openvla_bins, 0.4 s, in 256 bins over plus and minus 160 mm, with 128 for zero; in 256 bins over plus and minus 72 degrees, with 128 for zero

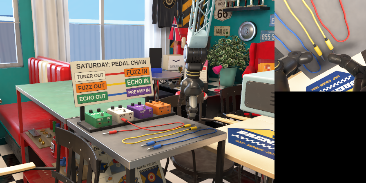R 236 106 1288, -2 96 29, 2 -29 96, 30, tips 0 -28 158, 30 122 159, 0 26 160, -30 125 157. Camera 436, 1 -98 -21

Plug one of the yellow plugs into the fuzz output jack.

138 134 129 125 147 132 51 128 128 128 128 128 128 128 128 128 128 128 128
